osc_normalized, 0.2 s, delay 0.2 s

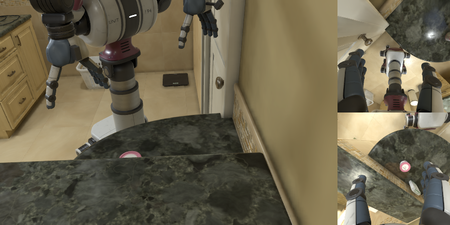R 437 -405 286, 0 0 -100, 0 100 0, 126, tips 0 -75 145, 23 74 147, 0 74 147, -23 74 147. L 458 46 307, 0 0 -100, 0 -100 0, 126, tips 0 76 145, 23 -74 147, 0 -74 147, -23 -74 147. Camera 1075 -673 626, -62 56 -55, 70 71 -6

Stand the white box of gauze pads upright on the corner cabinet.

[0.000, 0.000, 0.000, 0.000, 0.000, 0.000, -1.00, 0.000, 0.000, 0.000, 0.000, 0.000, 0.000, 0.000, 0.000, 0.000, 0.000, 0.000, 0.000, 0.000, 0.000, 0.000, 0.000, 0.000, 0.000, -0.34, 0.000, -0.199, 0.039, 0.000, 0.032, 0.001, 0.000, 0.032, 0.001, 0.000, 0.032, 0.001]
